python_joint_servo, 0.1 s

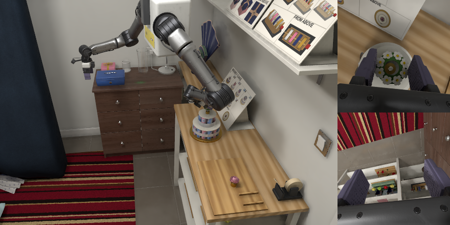R joints 9 47 -19 91 -132 86 28, 432 -446 241, 0 0 -100, -24 -97 0, 94. L joints -35 41 -72 118 27 -75 78, -235 134 214, -74 -14 -65, -18 98 0, 54. Torso joints 703. Base. Camera 434 1455 1098, -25 -80 -54, -95 30 0
right.servo_j([0.163, 0.824, -0.336, 1.593, -2.309, 1.496, 0.485])
right.gripper.move(0.094)
left.servo_j([-0.618, 0.714, -1.257, 2.054, 0.476, -1.306, 1.362])
left.gripper.move(0.054)
torso.move(0.703)
base.move(0.000, 0.000, 0.000)

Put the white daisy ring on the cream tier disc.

left.servo_j([-0.613, 0.709, -1.256, 2.038, 0.482, -1.299, 1.354])
left.gripper.move(0.045)
